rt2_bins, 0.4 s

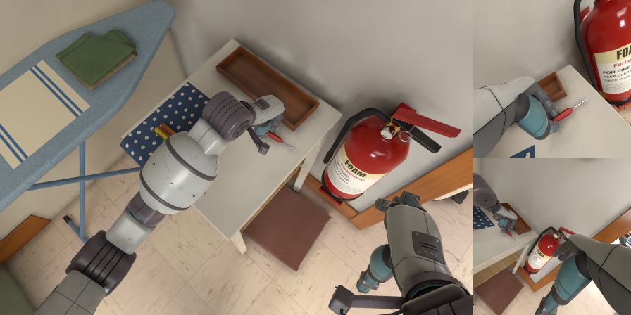R 666 -193 253, 1 0 -100, 100 0 1, 119, tips 21 -14 152, 30 130 154, 6 130 154. L 912 96 21, 3 -1 -100, -96 27 -3, 7, tips 21 -42 153, 30 -69 155, 6 -69 154. Base. Camera 537 -27 782, 32 21 -93, 41 -91 -6

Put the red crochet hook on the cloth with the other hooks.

0 128 128 128 128 128 128 0 128 128 128 128 128 128 128 128 128 127 130 153 129 129 127 255 128 128 128 128 128 128 128 128 128 128 128 128
